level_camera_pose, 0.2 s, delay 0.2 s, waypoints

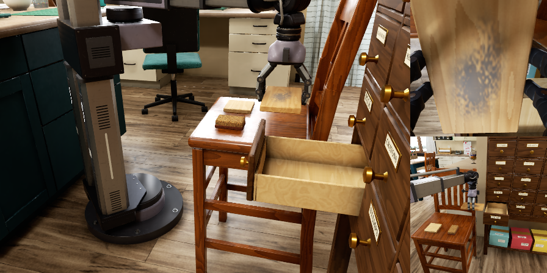R 205 292 874, 0 100 0, 96 0 -27, 95, tips 18 -57 148, 18 54 147, -18 54 147, -18 -56 147. Camera 1069, 0 42 91, 100 1 0
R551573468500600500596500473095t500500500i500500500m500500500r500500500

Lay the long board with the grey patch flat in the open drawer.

R554573443500600500596500473079t500513501i500475499m500477499r500530499
